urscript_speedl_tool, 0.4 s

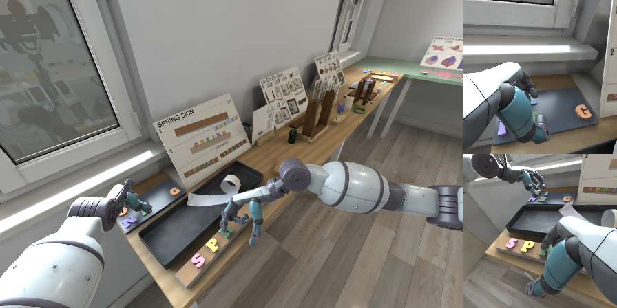R 3 580 366, -29 73 -62, -83 14 54, 55, tips 21 6 153, 23 108 154, 8 55 93. L -338 580 498, 38 82 43, 77 -2 -64, 24, tips 24 -28 133, 25 -89 135, 9 -54 93. Base. Camera 633, -2 60 80, 100 3 0

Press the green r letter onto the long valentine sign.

speedl(in_tool([0.000, 0.000, 0.000, 0.00, 0.00, 0.00]), a=5) # right
rq_move(134) # right
set_thumb([0.000, 0.000, 0.000]) # right
set_index([-0.006, 0.005, 0.001]) # right
set_middle([0.000, 0.000, 0.000]) # right
speedl(in_tool([-0.023, -0.101, 0.033, 0.00, 0.00, 0.00]), a=5) # left
rq_move(204) # left
set_thumb([0.000, 0.000, 0.000]) # left
set_index([0.000, 0.000, 0.000]) # left
set_middle([0.000, 0.000, 0.000]) # left
set_base([0.000, 0.000, 0.000])
